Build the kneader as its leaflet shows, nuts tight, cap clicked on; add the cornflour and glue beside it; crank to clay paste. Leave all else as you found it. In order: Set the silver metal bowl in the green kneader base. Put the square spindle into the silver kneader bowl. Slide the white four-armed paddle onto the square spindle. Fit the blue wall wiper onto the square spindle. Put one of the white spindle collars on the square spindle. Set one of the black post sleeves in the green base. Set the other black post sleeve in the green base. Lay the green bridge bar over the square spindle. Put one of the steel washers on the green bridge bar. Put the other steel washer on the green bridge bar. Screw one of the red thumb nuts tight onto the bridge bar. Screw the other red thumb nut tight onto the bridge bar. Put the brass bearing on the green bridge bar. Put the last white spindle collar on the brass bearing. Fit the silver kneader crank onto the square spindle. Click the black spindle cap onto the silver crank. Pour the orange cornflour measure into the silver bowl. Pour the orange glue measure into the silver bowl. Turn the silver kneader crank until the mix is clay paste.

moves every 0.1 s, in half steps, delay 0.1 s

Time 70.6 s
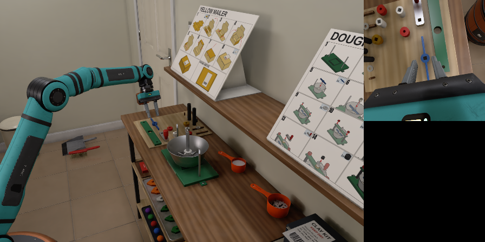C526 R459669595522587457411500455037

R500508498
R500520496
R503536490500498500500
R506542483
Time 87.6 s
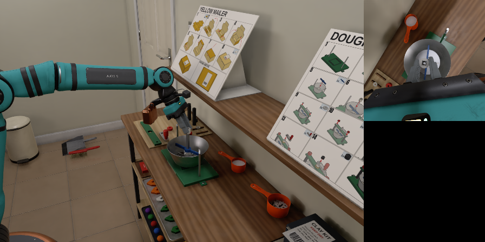C526 R504643505545587481463499407023

hold
hold
R500514498
R500532498
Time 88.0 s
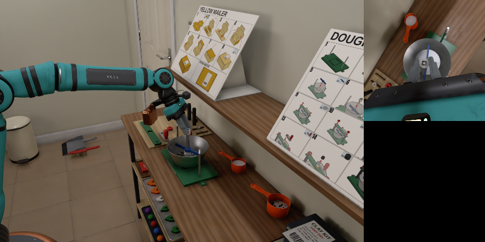C526 R504643505545587481463499407023

R500558498
R498572498502498498500
R498572500
R498560498
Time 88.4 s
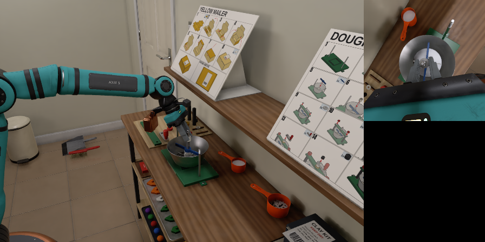C526 R504654505546587482463500407023

R498542498
R498526498
R498514498
hold
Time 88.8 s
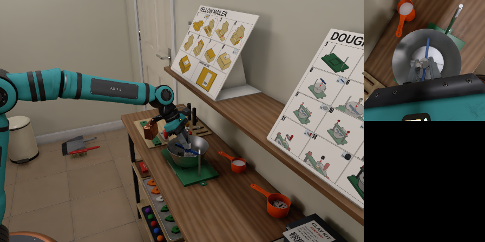C526 R504660505546587482464500407023

hold
hold
hold
R500498498500500500517
hold
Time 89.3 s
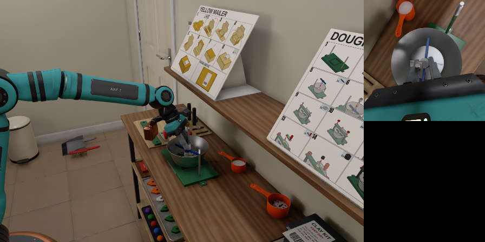C526 R504661505546587482464500407023

hold
hold
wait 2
R492484503
R482468506
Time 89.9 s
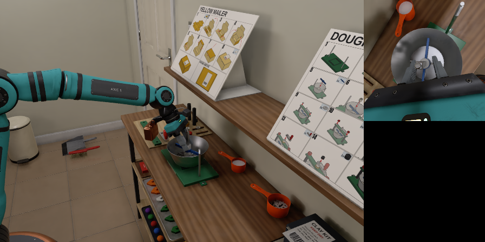C526 R504661505546587482464500407040

R467448513498502500500
R452440523498506502500
R431450537494510501500
R417470552490516501500
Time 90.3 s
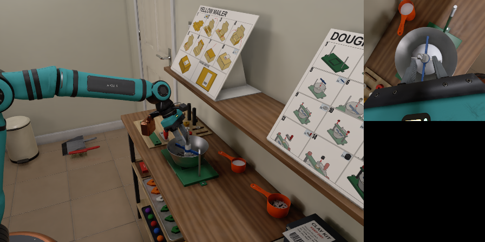C526 R499653507545587481462499407040

R409488573486520497500
R414496591485522493500
R438498609483522490500
R466498620483520486500
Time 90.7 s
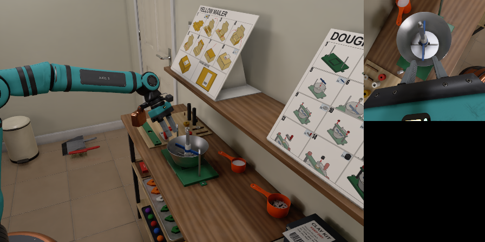C526 R485651520544584470452494412040

R492500627482518484500
R509502632484516483500
R523500630488514483500
R533500629490514485500
